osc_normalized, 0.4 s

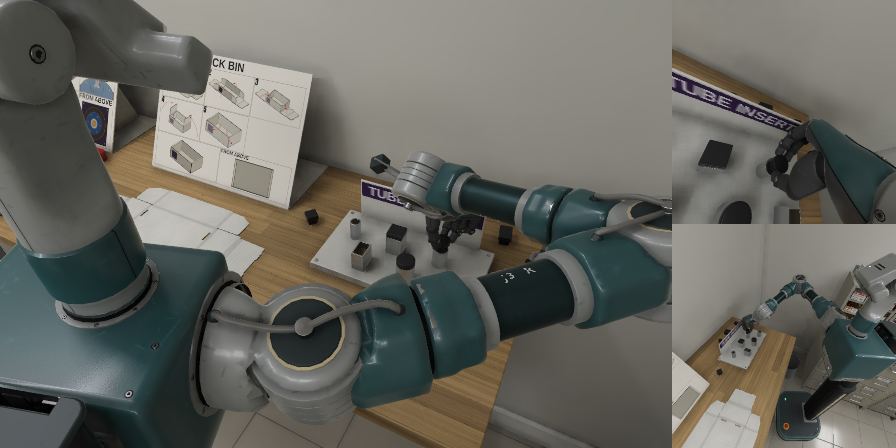R 504 -297 945, 0 0 -100, 81 -59 0, 20, tips 15 28 124, 24 63 125, 6 63 125, -11 43 56, -22 42 51. Base. Camera -167 -248 1567, 73 17 -66, 19 -98 -4

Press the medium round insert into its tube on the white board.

[-0.001, 0.002, -0.116, 0.000, 0.000, 0.000, 0.89, 0.000, 0.000, 0.000, 0.000, 0.000, 0.000, 0.000, 0.000, 0.000, 0.000, 0.000, 0.000, 0.000, 0.000, 0.000, 0.000, 0.000, 0.000]
